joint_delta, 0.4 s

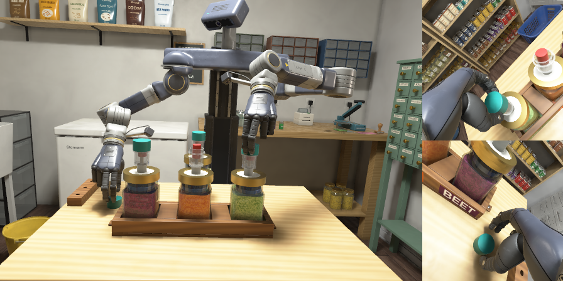R joints 86 60 -93 103 49 -59 19, 473 -358 862, 0 0 -100, 100 0 0, 57, tips 15 11 124, 24 83 125, 6 83 125, -10 40 66, -22 39 59. L joints 20 95 -84 82 66 -71 51, 584 11 1036, 1 -1 -100, -97 26 -1, 35, tips 14 -18 124, 24 -67 125, 10 -68 124, -10 -43 56, -22 -42 51. Torso joints 567. Base. Camera 1277 -132 1187, -98 6 -19, 5 100 5

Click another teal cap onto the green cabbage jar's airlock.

R511475470480474537492485t500507500i500492500m500492500r500500500l500500500 L500500499503501496501508t500505500i499495500m501496500r500500500l501501500 T504 B500500500
